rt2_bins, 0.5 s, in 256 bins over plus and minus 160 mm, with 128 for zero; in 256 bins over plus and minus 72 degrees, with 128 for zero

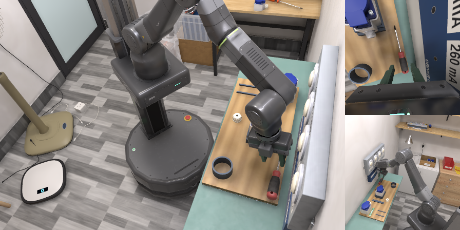R 705 80 934, 18 11 -98, 85 47 21, 44. Base. Camera 1000 -321 1750, -60 23 -77, 52 84 -15

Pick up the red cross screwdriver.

0 157 104 87 129 124 140 150 128 128 128
